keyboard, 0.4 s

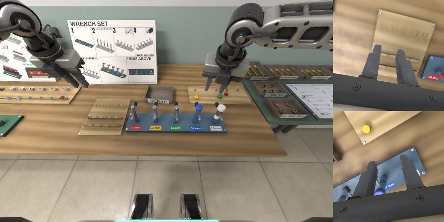R 173 280 344, 7 97 25, 96 0 -28, 39. L -312 270 356, 1 98 21, 100 0 -1, 25. Base. Head 0 50. Camera 426, 0 77 64, 100 0 0

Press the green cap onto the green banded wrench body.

R> d60 f49 w62
